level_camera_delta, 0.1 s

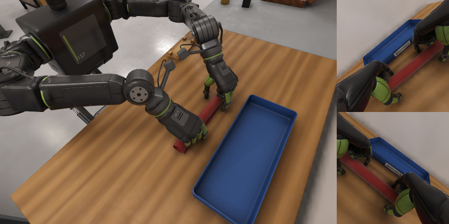R 24 481 269, 7 99 12, 87 -1 -49, 37, tips 15 11 124, 15 82 125, 6 43 75, -10 40 66, -22 39 60. L 115 482 383, -11 99 -9, -65 0 76, 37, tips 15 -11 124, 15 -83 125, 6 -43 74, -10 -40 66, -22 -40 59. Base. Camera 1376, -7 81 59, 100 8 0

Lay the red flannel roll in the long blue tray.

R500500500500500500499t500502500i500498500m500500500r500500499l501500499 L500500500500500500499t500497500i500502500m500500499r500500499l500500500 B500500500
